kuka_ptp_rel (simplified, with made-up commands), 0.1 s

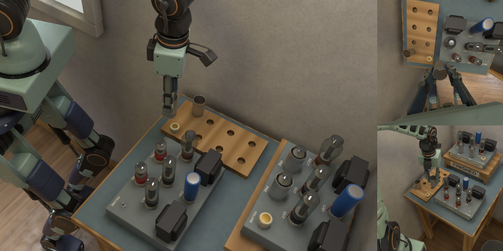R joints -16 14 -24 119 9 48 -16, 431 -32 204, 1 1 -100, 6 -100 -1, 35. Torso joints 374. Base. Camera 545 -605 833, -7 63 -78, 97 21 8

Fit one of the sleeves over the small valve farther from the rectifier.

PTP_REL {A1 2.32, A2 -0.84, A3 -0.95, A4 -0.23, A5 -0.30, A6 1.08, A7 -3.03}
GRIP(25.6)
